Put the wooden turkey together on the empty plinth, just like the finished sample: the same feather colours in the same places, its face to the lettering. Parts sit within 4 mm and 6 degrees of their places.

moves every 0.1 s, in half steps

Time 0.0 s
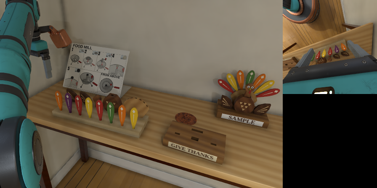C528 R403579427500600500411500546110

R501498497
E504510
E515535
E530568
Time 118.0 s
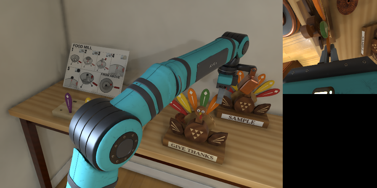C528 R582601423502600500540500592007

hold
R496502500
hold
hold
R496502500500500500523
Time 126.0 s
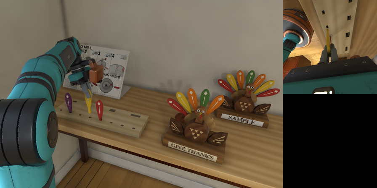C528 R444616452532594489532500595007

hold
R501478489501500502500
R502458480
R508432457502500506500
R522418433503502509500
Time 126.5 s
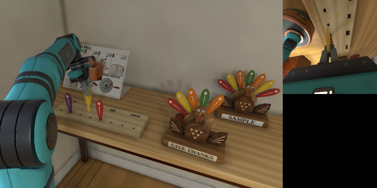C528 R444611449531594489532500595007

R547412414505502513500
R573414405505502515500
R600426410505502515500
R618438418505502515500
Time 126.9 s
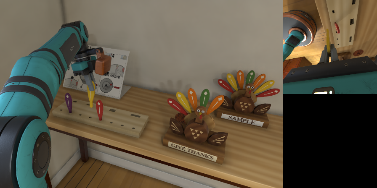C528 R454597435523597492533500594007

R632448430505502513500
R639454437505502513500
R643460442505502513500
R647466447504502511500
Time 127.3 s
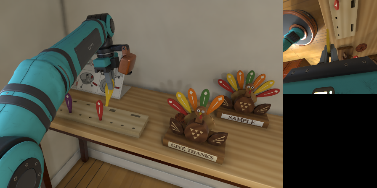C528 R477589425514599494534501594007

R649470447504502511500
R650474451506502511500
R650476450506502511500
R651480452505502509500
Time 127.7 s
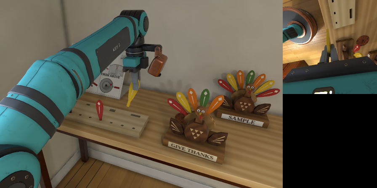C528 R501585416506600498535500594007

R652484451504502509500
R652488450504502509500
R653492447504502511500
R653496447504502511500
